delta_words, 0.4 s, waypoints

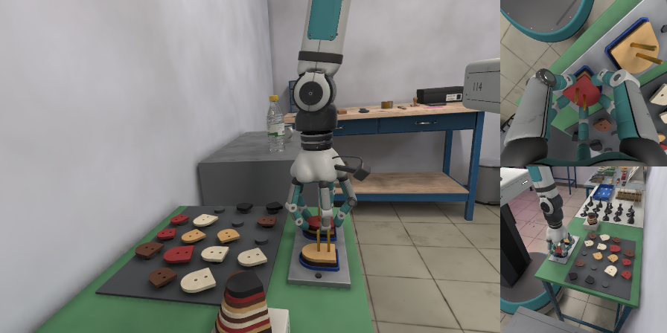R 118 267 545, 1 100 0, -95 1 32, 49, tips 0 -33 147, 31 -10 146, 20 27 147, -19 26 146, -31 -10 146. Base. Camera 303, -2 26 97, 100 9 0

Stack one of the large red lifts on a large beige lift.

R down 4 tipaway 0 open 4t500498500i502500500m501502500r499502500l498499500 B500500500
